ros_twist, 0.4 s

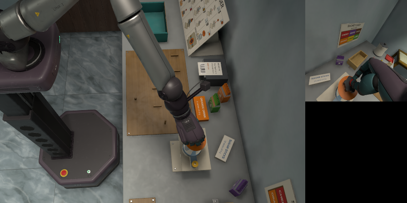R 626 -255 280, 26 7 -96, 33 -94 2, 0, tips 15 40 124, 16 56 125, 6 44 74, -10 40 66, -22 39 60. Base. Camera 438 -541 1163, 4 43 -90, 100 -6 1

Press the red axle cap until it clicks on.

twist: {linear: {x: 0.003, y: -0.001, z: 0.033}, angular: {x: 0.00, y: 0.00, z: 0.00}}
gripper: {position: 0.018}
thumb: {thumb_x: 0.001, thumb_y: -0.040, thumb_z: -0.001}
index: {index_x: -0.001, index_y: 0.027, index_z: 0.000}
middle: {middle_x: 0.000, middle_y: 0.000, middle_z: 0.000}
ring: {ring_x: 0.000, ring_y: 0.000, ring_z: 0.000}
little: {little_x: 0.000, little_y: 0.000, little_z: 0.000}
cmd_vel: {linear: {x: 0.000, y: 0.000}, angular: {z: 0.000}}
